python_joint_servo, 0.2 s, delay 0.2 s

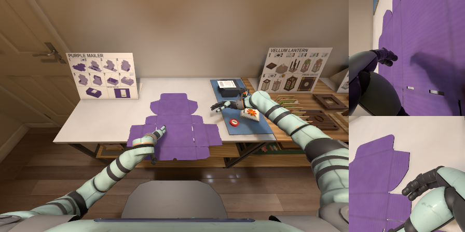R joints 41 53 -40 70 134 -67 55, 534 -227 910, -28 91 -31, 79 4 -61, 63, tips 13 -5 104, 18 70 106, 4 72 106. L joints 12 22 -42 121 17 -91 28, 398 106 837, 32 36 -87, -75 66 0, 81, tips 13 31 89, 18 -110 90, 4 -111 91. Torso joints 290. Base. Head 0 49. Camera 111 -1 1410, 60 0 -80, 0 -100 0
right.servo_j([0.716, 0.928, -0.698, 1.216, 2.339, -1.166, 0.964])
right.gripper.move(0.063)
right.move_thumb(0.013, -0.005, 0.104)
right.move_index(0.018, 0.070, 0.106)
right.move_middle(0.004, 0.072, 0.106)
left.servo_j([0.206, 0.382, -0.727, 2.112, 0.303, -1.581, 0.481])
left.gripper.move(0.081)
left.move_thumb(0.013, 0.031, 0.089)
left.move_index(0.018, -0.110, 0.090)
left.move_middle(0.004, -0.111, 0.091)
torso.move(0.290)
base.move(0.000, 0.000, 0.000)
head.move(0.001, 0.849)

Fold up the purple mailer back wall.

right.servo_j([0.738, 0.904, -0.780, 1.193, 2.320, -1.018, 1.305])
right.gripper.move(0.041)
right.move_thumb(0.013, 0.013, 0.105)
right.move_index(0.018, 0.065, 0.106)
right.move_middle(0.004, 0.065, 0.106)
left.servo_j([0.224, 0.331, -0.859, 2.038, 0.142, -1.513, 0.476])
left.move_thumb(0.013, 0.031, 0.088)
